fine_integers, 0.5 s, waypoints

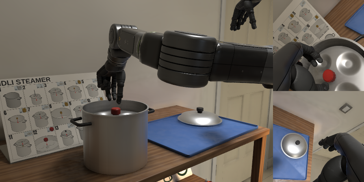R 434 41 460, 0 0 -100, 100 0 0, 96, tips 15 -12 123, 21 106 124, 4 106 125, -13 107 122, -28 104 102. L 384 579 219, -1 0 -100, -99 -12 1, 44, tips 14 -17 124, 24 -77 126, 6 -77 125, -10 -40 66, -21 -39 59. Base. Camera -459 803 403, 93 -33 -18, -33 -94 0
43431,4146,45968,22220,22193,-50,9600,1495,-1206,12306,2111,10567,12423,396,10634,12532,-1254,10670,12162,-2814,10436,10222,38396,57869,21862,23511,-20743,-97,4422,1447,-1742,12421,2391,-7670,12556,610,-7659,12528,-966,-4048,6614,-2133,-3877,5944,0,0,0

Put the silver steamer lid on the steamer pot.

43411,4156,45978,22223,22194,-35,9600,1492,-1200,12307,2112,10562,12425,393,10631,12533,-1256,10666,12164,-2816,10434,10224,41006,53497,22869,23229,-21044,-72,5012,1547,-1442,12421,2391,-7970,12556,610,-7959,12528,-967,-4049,6620,-2089,-3911,5871,-10,-8,-1
